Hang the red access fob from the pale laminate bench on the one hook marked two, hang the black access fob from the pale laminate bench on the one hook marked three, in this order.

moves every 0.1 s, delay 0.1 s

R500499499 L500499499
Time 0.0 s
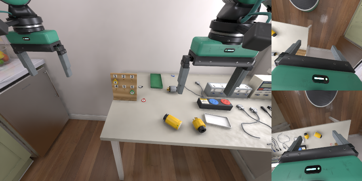C537 R544548310500600499400500507110e630508277 L431547334500600500400500507110e363509274

B504499504
B514498513
B527497526
B538496537
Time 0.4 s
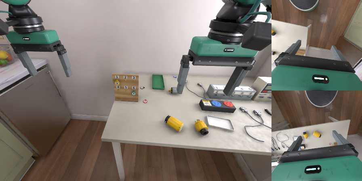C536 R544547311500600500400500507110e630508280 L431547335500600501400500507110e363509276

B546495544
R500500500 L500500500 B550494548
B550494548
B545495544
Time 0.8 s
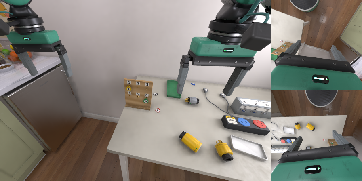C537 R544548310500600499400500507110e630508277 L431547334500600500400500507110e362509274

B537496536
B526497526
B513498513
hold
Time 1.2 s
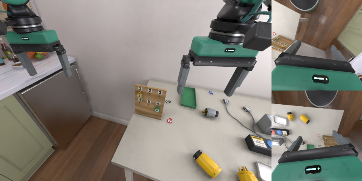C537 R544548309500600499400501507110e630508276 L431547334500600500400500507110e363509272

hold
hold
hold
R502503506500501500500 L500500502
